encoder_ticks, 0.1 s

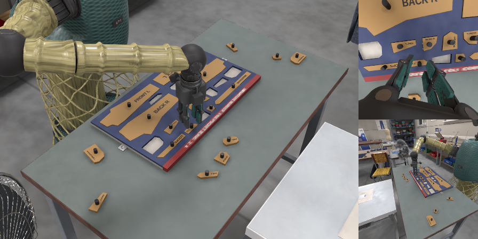R joints 121 49 57 110 -74 -76 -100, 704 -244 57, 0 0 -100, 46 89 0, 32. Torso joints 490. Base. Camera 1214 -1047 996, -40 58 -71, 83 56 -1
3421,2608,2698,3297,1203,1189,915,32,490,0,0,2048

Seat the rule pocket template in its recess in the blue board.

3411,2611,2696,3242,1207,1181,860,32,490,0,0,2048
